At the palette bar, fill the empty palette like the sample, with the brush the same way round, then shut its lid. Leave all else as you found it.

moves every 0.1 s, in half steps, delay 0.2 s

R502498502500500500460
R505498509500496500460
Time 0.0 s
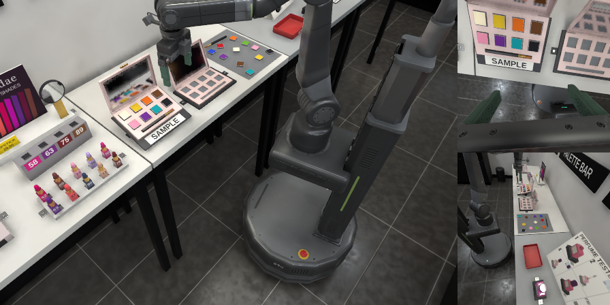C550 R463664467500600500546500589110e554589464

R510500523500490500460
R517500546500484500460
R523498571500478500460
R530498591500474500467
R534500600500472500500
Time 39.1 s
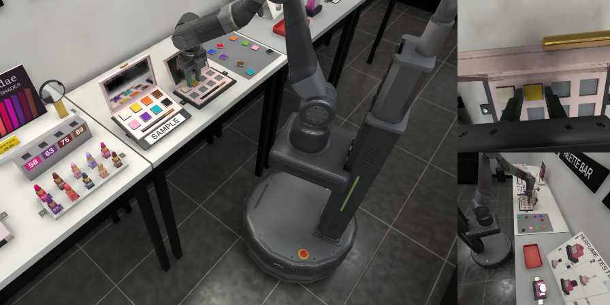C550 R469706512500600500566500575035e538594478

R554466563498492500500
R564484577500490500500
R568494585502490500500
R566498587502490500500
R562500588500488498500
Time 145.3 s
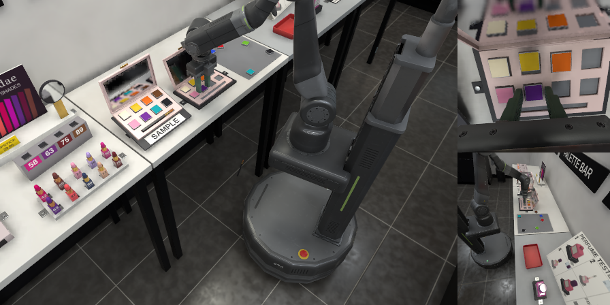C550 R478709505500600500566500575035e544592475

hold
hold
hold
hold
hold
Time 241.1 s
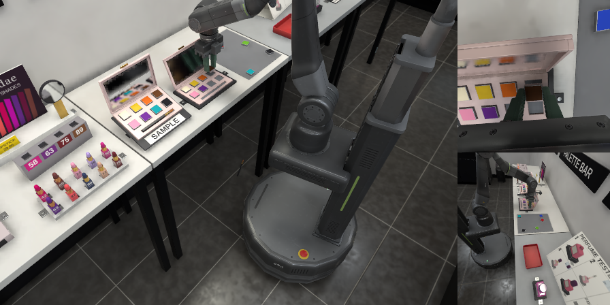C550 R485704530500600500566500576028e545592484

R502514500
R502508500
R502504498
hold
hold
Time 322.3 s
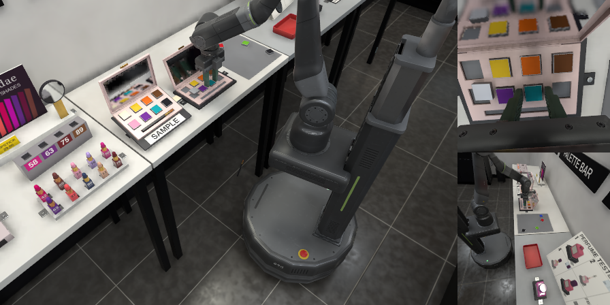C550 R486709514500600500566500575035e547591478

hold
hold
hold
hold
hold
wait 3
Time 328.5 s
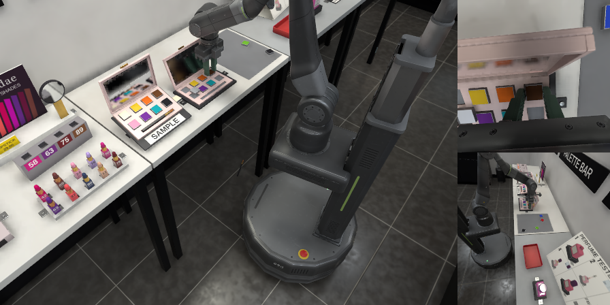C550 R485708530500600500566500575030e543593485

hold
hold
hold
hold
hold
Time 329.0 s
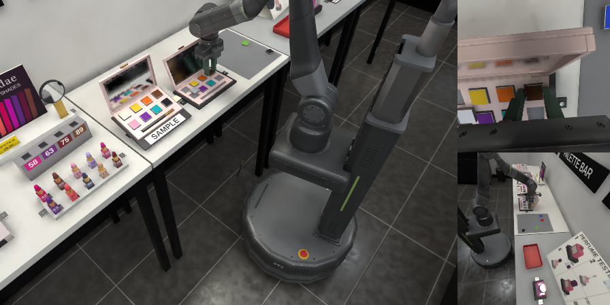C550 R485708530500600500566500575030e543593485

hold
hold
hold
R502500500
hold
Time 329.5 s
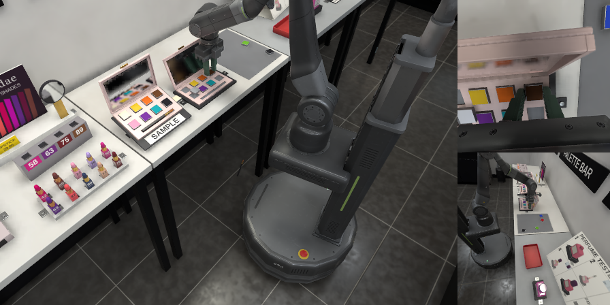C550 R485708530500600500566500575030e543593485

hold
hold
R502500500500500500506
hold
hold
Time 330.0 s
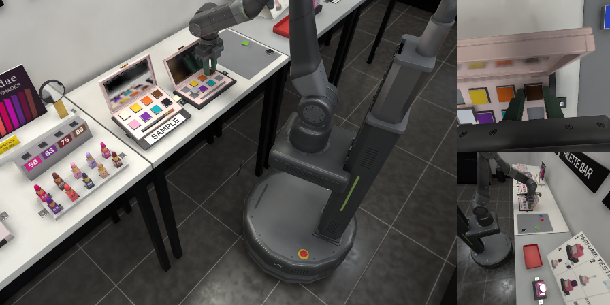C550 R485708530500600500566500575030e543593485

hold
hold
hold
R500500498
R500504500
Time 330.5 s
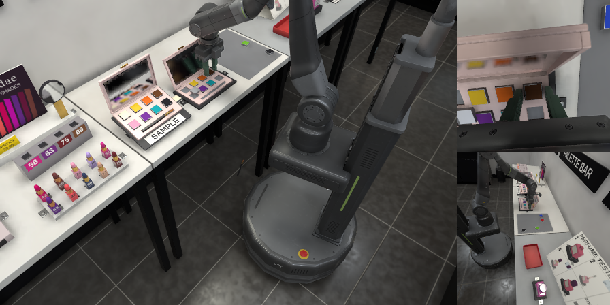C550 R485708530500600500566500575036e543593485

R500506500
R502506502
R502508500
hold
hold
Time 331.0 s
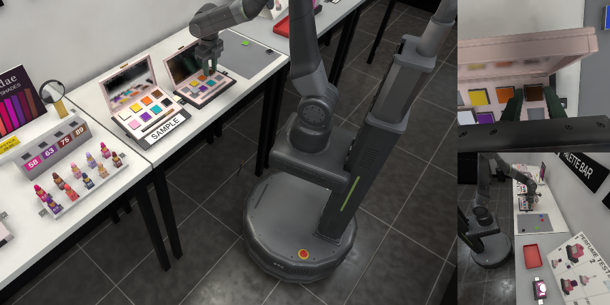C550 R485709530500600500566500575036e542594485

hold
hold
hold
hold
hold
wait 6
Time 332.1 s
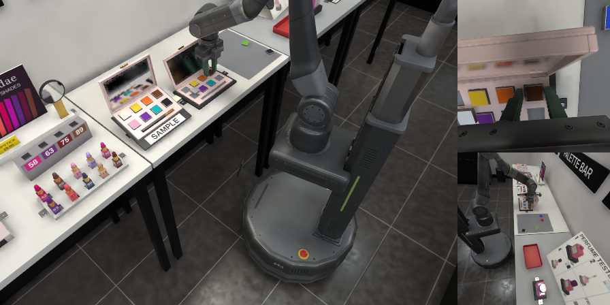C550 R485709530500600500566500575036e542594485

hold
hold
hold
hold
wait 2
R502508500
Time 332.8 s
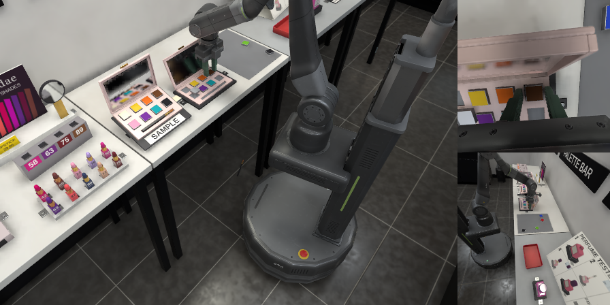C550 R484709530500600500566500575036e542594485

hold
hold
hold
hold
hold
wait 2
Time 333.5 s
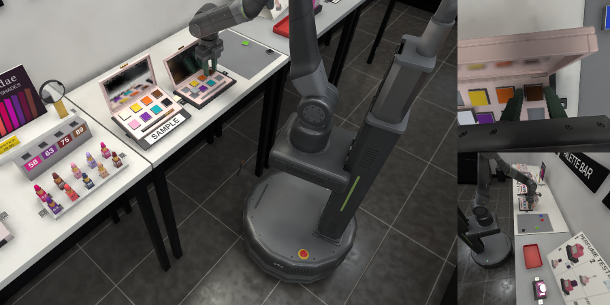C550 R484709530500600500566500575036e542594485

hold
hold
hold
hold
hold
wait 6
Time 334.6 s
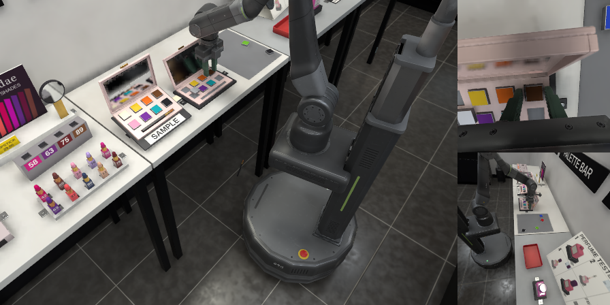C550 R484709530500600500566500575036e542594485

hold
hold
hold
hold
hold
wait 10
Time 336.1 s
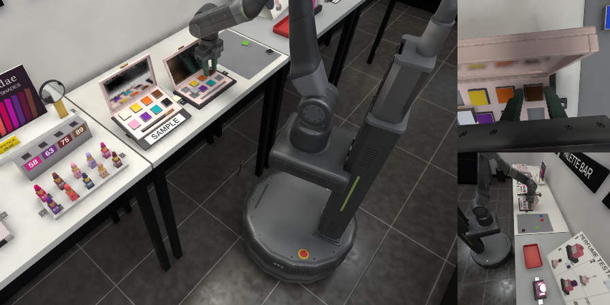C550 R484709530500600500566500575036e542594485

hold
hold
hold
hold
hold
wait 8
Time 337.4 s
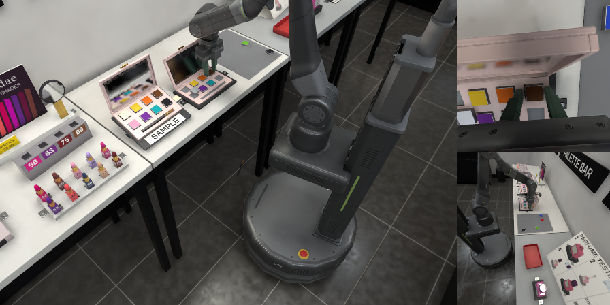C550 R484709530500600500566500575036e542594485

hold
hold
hold
hold
hold
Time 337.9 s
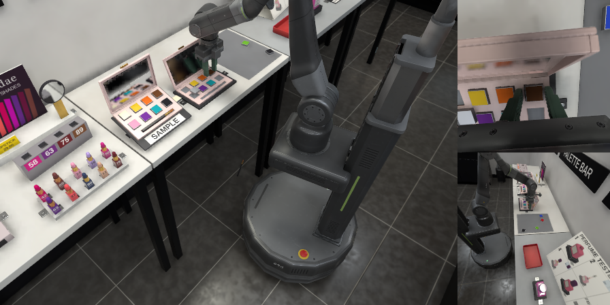C550 R484709530500600500566500575036e542594485

hold
hold
hold
hold
hold
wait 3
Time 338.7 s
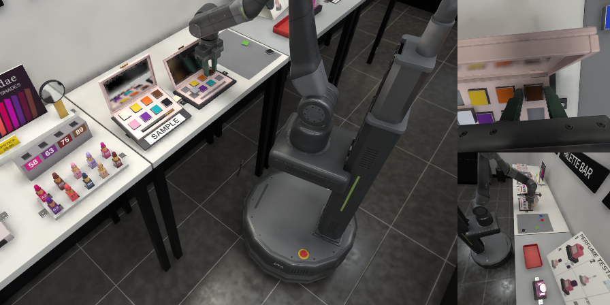C550 R485709530500600500566500575036e542594485

hold
hold
hold
hold
hold
hold
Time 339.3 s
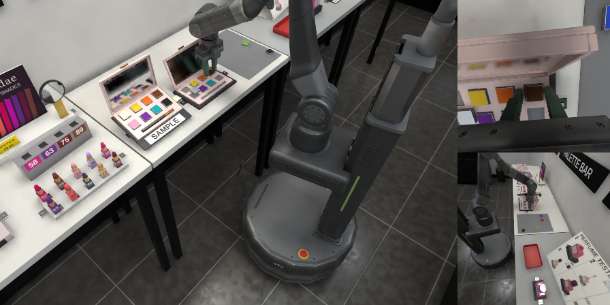C550 R485709530500600500566500575036e542594485

hold
hold
hold
hold
hold
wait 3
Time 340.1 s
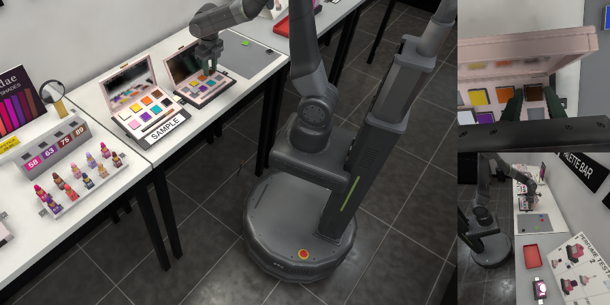C550 R484709530500600500566500575036e542594485

hold
hold
hold
hold
hold
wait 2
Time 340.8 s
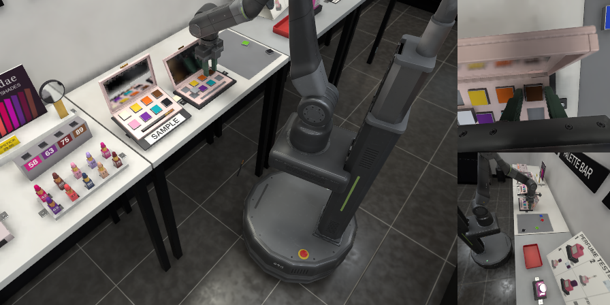C550 R485709530500600500566500575036e542594485

hold
hold
hold
hold
hold
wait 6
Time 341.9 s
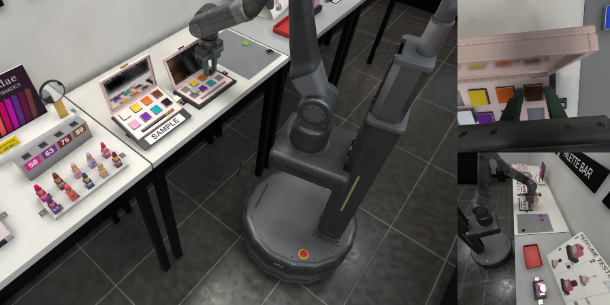C550 R484709530500600500566500575036e542594485

hold
hold
hold
hold
hold
hold
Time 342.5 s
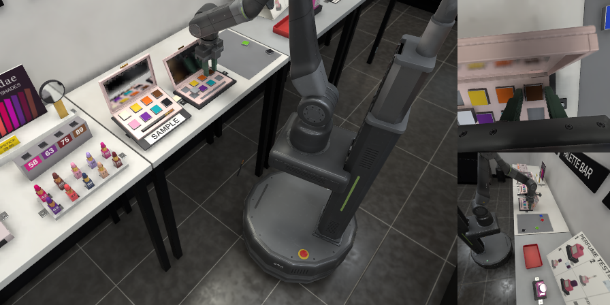C550 R484709530500600500566500575036e542594485

hold
hold
hold
hold
hold
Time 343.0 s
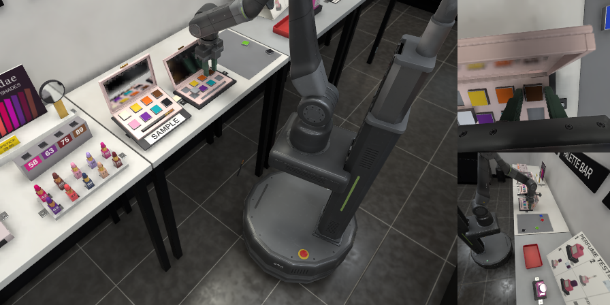C550 R484709530500600500566500575036e542594485

hold
hold
hold
hold
hold
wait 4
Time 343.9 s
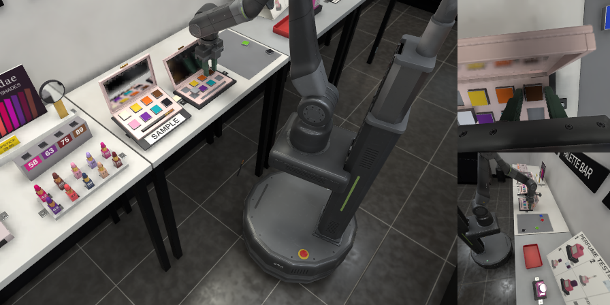C550 R484709530500600500566500575036e542594485

hold
hold
hold
hold
hold
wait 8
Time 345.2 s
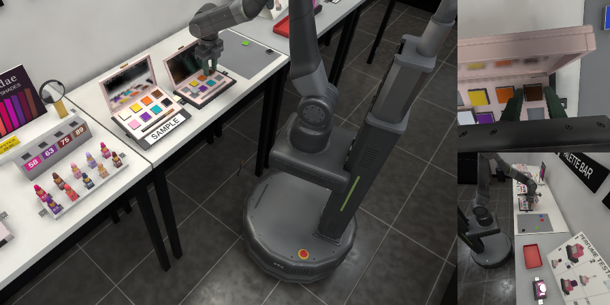C550 R484709530500600500566500575036e542594485

hold
hold
hold
hold
hold
hold
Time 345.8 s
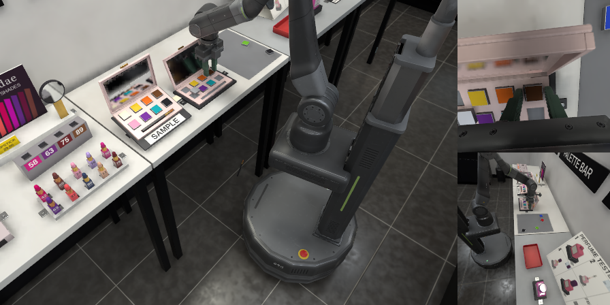C550 R484709530500600500566500575036e542594485

hold
hold
hold
hold
hold
hold
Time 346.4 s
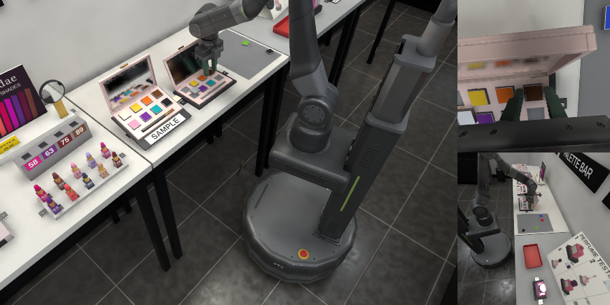C550 R484709530500600500566500575036e542594485

hold
hold
hold
hold
hold
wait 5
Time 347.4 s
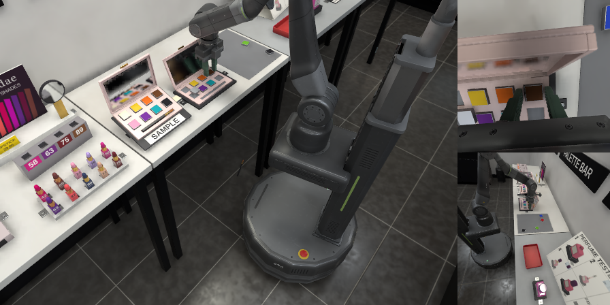C550 R484709530500600500566500575036e542594485

hold
hold
hold
hold
hold
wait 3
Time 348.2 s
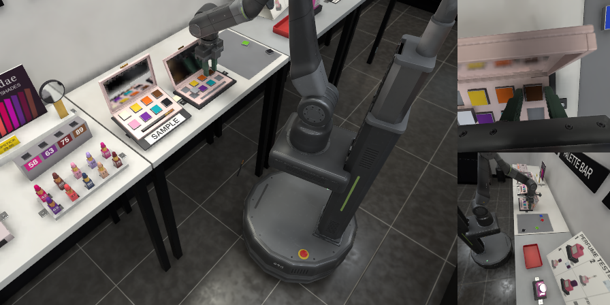C550 R484709530500600500566500575036e542594485

hold
hold
hold
hold
hold
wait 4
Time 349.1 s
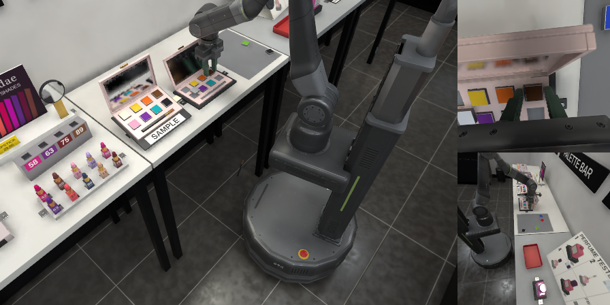C550 R484709530500600500566500575036e542594485

hold
hold
hold
hold
hold
hold
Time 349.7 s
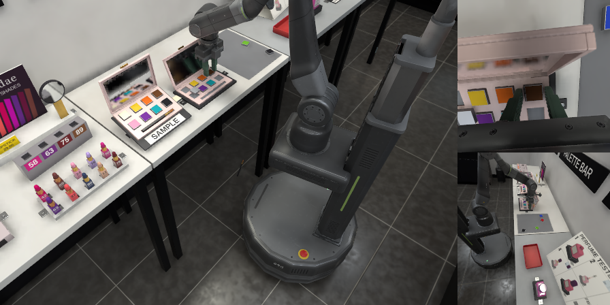C550 R484709530500600500566500575036e542594485

hold
hold
hold
hold
hold
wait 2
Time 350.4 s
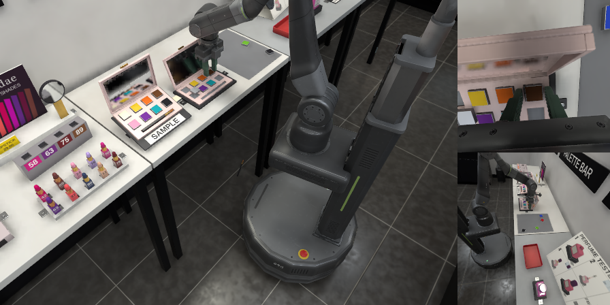C550 R485709530500600500566500575036e542594485

hold
hold
hold
hold
hold
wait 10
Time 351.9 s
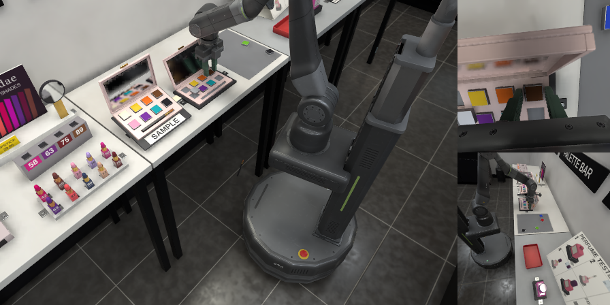C550 R485709530500600500566500575036e542594485

hold
hold
hold
hold
hold
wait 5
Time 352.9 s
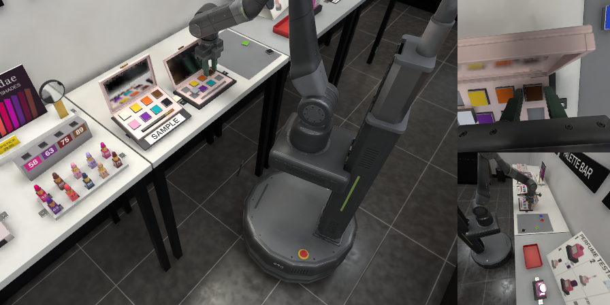C550 R485709530500600500566500575036e542594485

hold
hold
hold
hold
hold
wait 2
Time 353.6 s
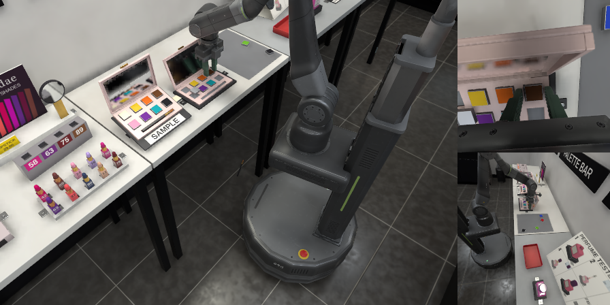C550 R484709530500600500566500575036e542594485

hold
hold
hold
hold
hold
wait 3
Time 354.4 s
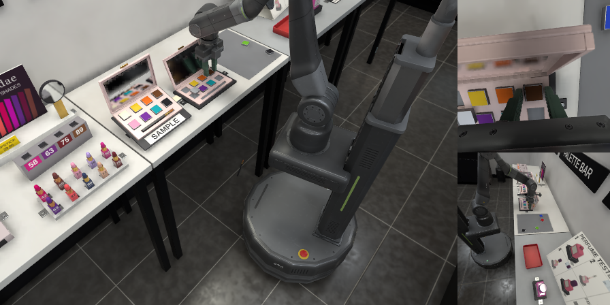C550 R484709530500600500566500575036e542594485

hold
hold
hold
hold
hold
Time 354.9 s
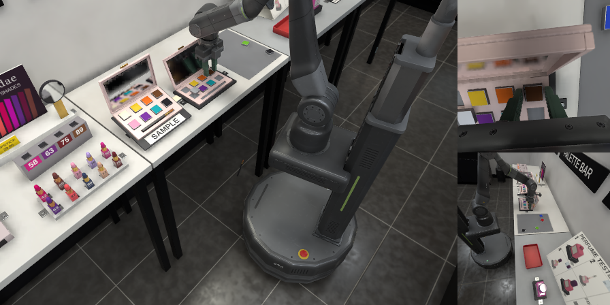C550 R485709530500600500566500575036e542594485

hold
hold
hold
hold
hold
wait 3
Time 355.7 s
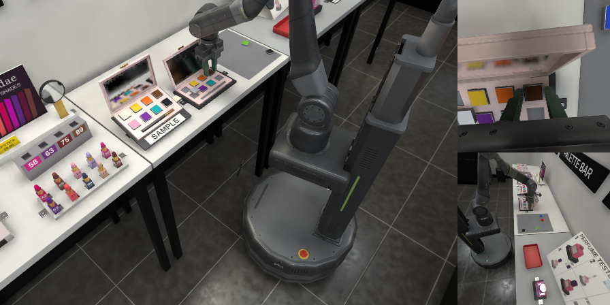C550 R485709530500600500566500575036e542594485

hold
hold
hold
hold
hold
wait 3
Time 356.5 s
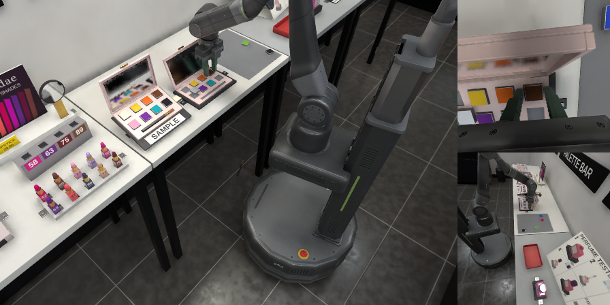C550 R485709530500600500566500575036e542594485

hold
hold
hold
hold
hold
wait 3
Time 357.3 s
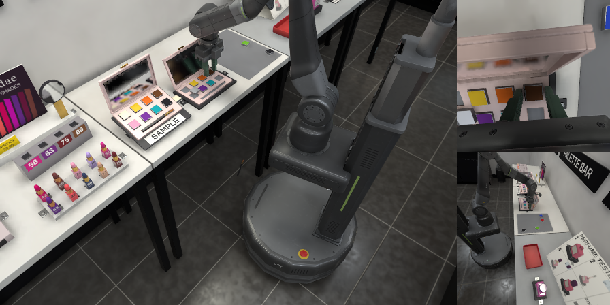C550 R485709530500600500566500575036e542594485

hold
hold
hold
hold
hold
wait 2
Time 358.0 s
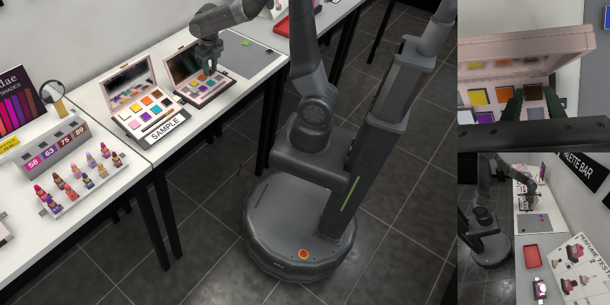C550 R485709530500600500566500575036e542594485

hold
hold
hold
hold
hold
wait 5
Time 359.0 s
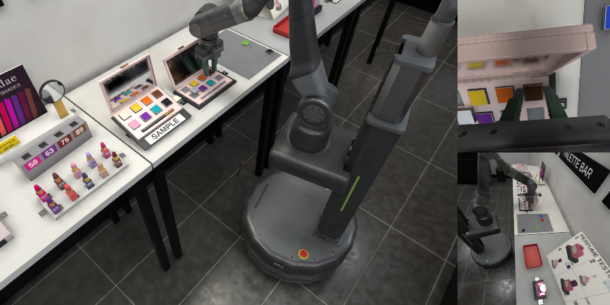C550 R485709530500600500566500575036e542594485

hold
hold
hold
hold
hold
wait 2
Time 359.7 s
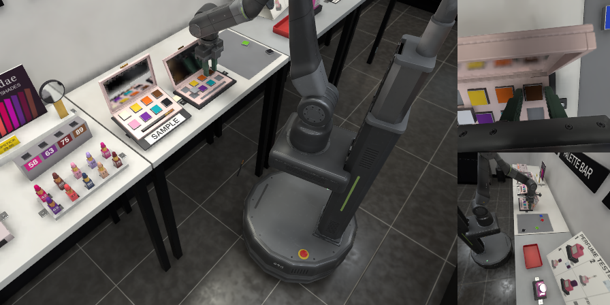C550 R485709530500600500566500575036e542594485

hold
hold
hold
hold
hold
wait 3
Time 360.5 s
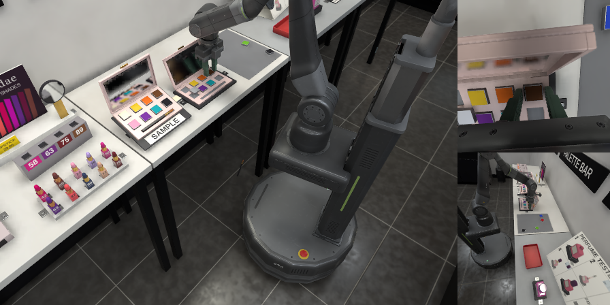C550 R485709530500600500566500575036e542594485

hold
hold
hold
hold
hold
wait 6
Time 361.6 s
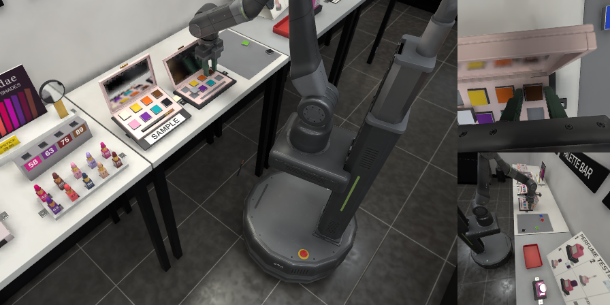C550 R485709530500600500566500575036e542594485

hold
hold
hold
hold
hold
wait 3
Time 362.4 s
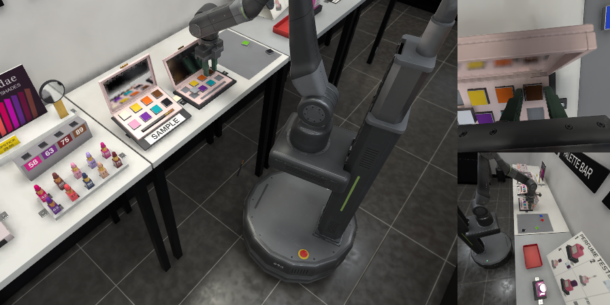C550 R485709530500600500566500575036e542594485

hold
hold
hold
hold
hold
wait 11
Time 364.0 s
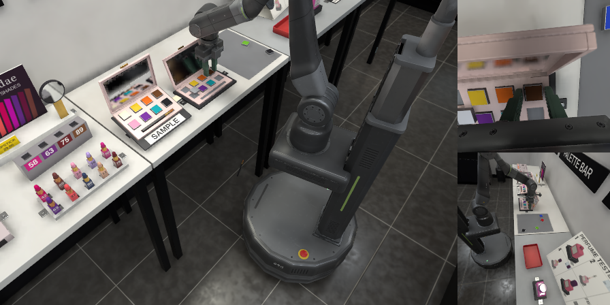C550 R485709530500600500566500575036e542594485

hold
hold
hold
hold
hold
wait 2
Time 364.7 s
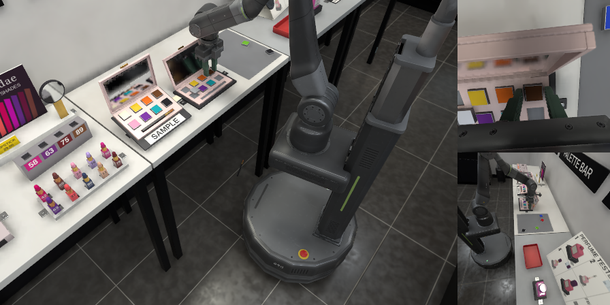C550 R485709530500600500566500575036e542594485

hold
hold
hold
hold
hold
hold
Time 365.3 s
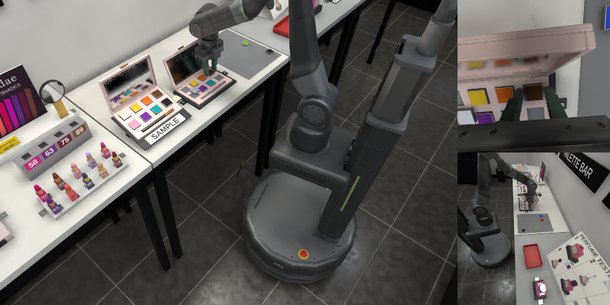C550 R485709530500600500566500575036e542594485

hold
hold
hold
hold
hold
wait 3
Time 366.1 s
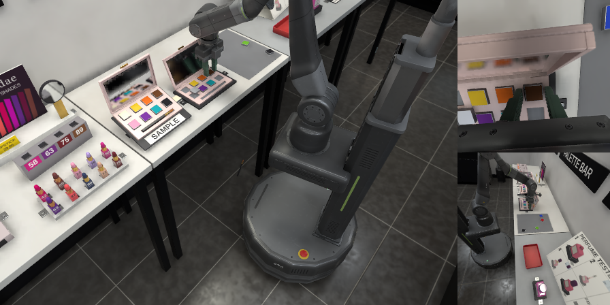C550 R485709530500600500566500575036e542594485

hold
R502510500
R502512500
R502516500
R502518500
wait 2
